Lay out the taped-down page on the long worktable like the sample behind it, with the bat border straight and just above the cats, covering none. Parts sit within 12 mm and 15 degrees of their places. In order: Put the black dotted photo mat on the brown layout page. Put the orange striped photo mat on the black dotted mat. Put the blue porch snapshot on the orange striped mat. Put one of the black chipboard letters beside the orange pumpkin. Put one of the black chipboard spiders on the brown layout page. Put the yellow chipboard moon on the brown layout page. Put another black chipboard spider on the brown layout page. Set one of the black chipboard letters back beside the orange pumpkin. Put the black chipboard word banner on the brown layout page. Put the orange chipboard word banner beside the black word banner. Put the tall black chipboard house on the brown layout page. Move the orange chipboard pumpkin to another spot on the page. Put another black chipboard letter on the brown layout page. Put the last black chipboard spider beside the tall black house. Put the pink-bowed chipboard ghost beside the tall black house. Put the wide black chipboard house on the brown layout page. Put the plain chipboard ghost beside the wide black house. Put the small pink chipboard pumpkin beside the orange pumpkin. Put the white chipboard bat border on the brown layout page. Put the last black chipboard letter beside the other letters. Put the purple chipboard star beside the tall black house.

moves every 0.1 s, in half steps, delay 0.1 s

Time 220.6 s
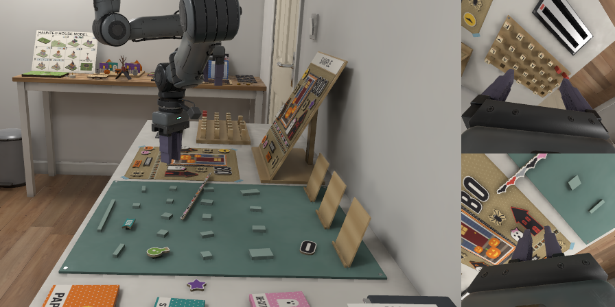C516 R466590535500600500441500419027e490495458 L484556662500600500447500585094e409511611

R548500410500586500500
R549500411500584500500
R544500417500578500500
R540502426498570499500
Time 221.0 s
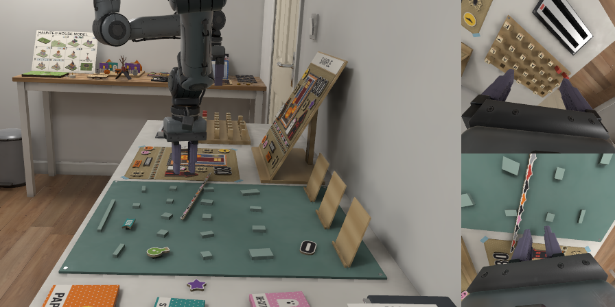C516 R476590514499600500404499473027e486483442 L484556662500600500447500585094e409511611

R530508446498552499500
R516514468500532500500
R507510486500514500500
hold
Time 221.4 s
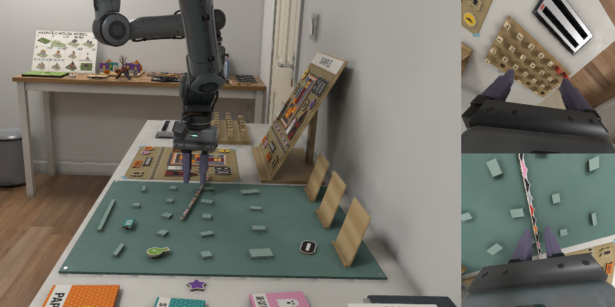C516 R483592502499600500401499514027e484476436 L484556662500600500447500585094e409511611

hold
hold
hold
R499514502
R500528500
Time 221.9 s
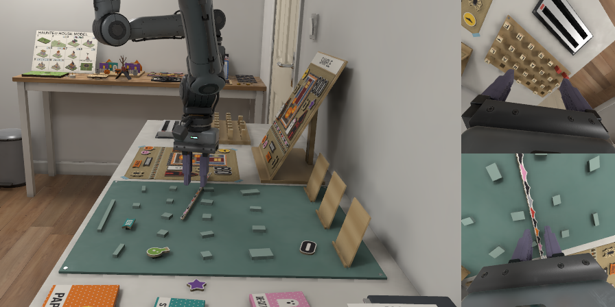C516 R483592501499600500401500515027e484476436 L484556662500600500447500585094e409511611

R500530500
R500526500
R497518501
R495510502
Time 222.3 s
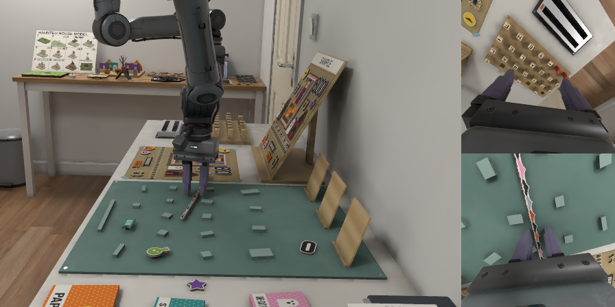C516 R483599501499600500401500515027e482480438 L484556662500600500447500585094e409511611

R493504501
R493500501
R493500501
hold
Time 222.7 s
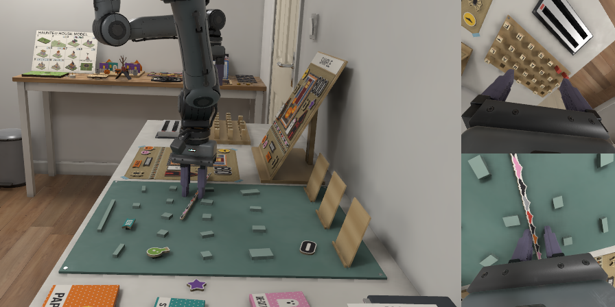C516 R482600502500600500401500515027e481481439 L484556662500600500447500585094e409511611

R503500499
R508500497
R510500498
R509500500
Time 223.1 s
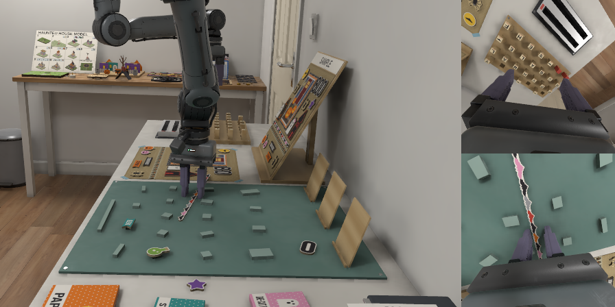C516 R482600502499600500401500515027e481480439 L484556662500600500447500585094e409511611

hold
R503500499
hold
hold
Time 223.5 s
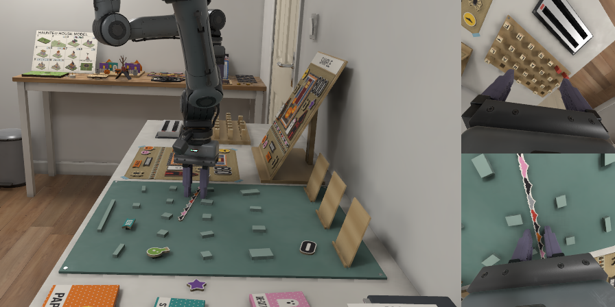C516 R484600502500600500401500515027e482480439 L484556662500600500447500585094e409511611

R498500499500500500495
R498500499501500498473
R498500499
hold
hold
